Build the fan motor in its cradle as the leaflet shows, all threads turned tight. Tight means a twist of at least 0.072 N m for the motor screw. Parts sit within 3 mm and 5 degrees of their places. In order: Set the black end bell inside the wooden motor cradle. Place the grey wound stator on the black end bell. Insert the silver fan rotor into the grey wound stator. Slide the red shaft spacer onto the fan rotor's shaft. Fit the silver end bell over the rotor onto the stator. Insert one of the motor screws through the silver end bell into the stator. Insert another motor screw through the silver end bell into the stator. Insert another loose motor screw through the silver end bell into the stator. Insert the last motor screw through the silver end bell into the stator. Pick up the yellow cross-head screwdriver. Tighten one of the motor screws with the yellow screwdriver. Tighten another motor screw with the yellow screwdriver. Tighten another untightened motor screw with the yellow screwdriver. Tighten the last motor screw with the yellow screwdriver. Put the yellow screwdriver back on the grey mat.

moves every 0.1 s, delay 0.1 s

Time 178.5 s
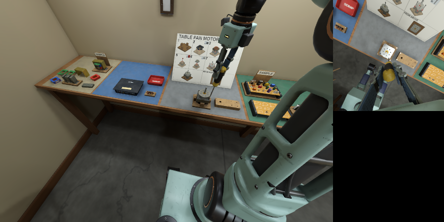C551 R561572365499600502583499556031e550503277

R501497500500455500500e507501501
R501499500500447500500
R500500500499446500500
R499500500499447500500
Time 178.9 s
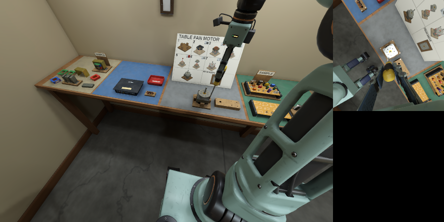C551 R561571365498600501530500595031e552503278

R500500500500446499500
R500500500500446500500
R500499500499447500500
R500500500499447500500
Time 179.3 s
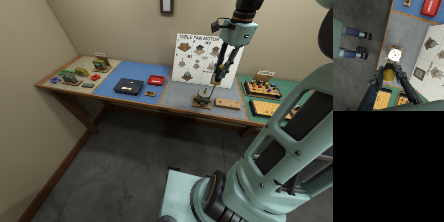C551 R561571365499600499452501588031e554504279

R500500500500446500500e507502500
R501500499500446500500
R501500500500447500500
R500500500499446499500
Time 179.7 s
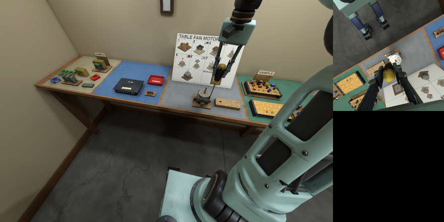C551 R561571365501600498403502526031e556504279

R500500500499447499500
R500500500500447500500
R500500500500447500500
R500499500500447500500e508500497
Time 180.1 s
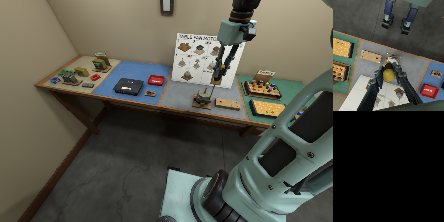C551 R561571365503600499414503449031e557504278

R500500500499446500500
R501500500499446500500
R499500500500446500500
R500499500500446500500
